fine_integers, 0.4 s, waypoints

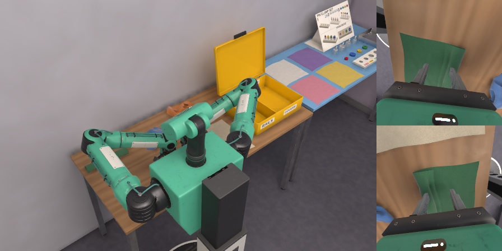R 391 -229 59, 1 -1 -100, -100 0 -1, 55. L 389 -93 59, 2 0 -100, 100 0 2, 55. Base. Camera -689 591 1519, 59 -44 -67, -61 -79 -1
39133,-22852,5892,-22163,22200,-209,5456,38884,-9346,5885,22085,22117,142,5515,0,0,0

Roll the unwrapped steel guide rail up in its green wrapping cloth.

42976,-22876,5978,-22188,22281,-21,5756,42767,-9353,5902,22129,22162,28,5915,15,10,3
